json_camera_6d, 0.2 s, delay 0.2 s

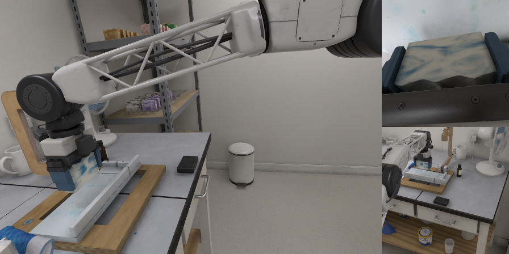R -264 110 467, 10 94 33, 19 -34 92, 86. Camera 1236, -9 -94 -33
{"arm": {"position": [-0.264, 0.110, 0.467], "rotation": [-0.976, 0.029, 0.215, 0.192, -0.342, 0.920], "gripper": 0.086}}

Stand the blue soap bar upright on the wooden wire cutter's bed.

{"arm": {"position": [-0.266, 0.121, 0.463], "rotation": [-0.977, 0.028, 0.213, 0.192, -0.340, 0.921], "gripper": 0.081}}
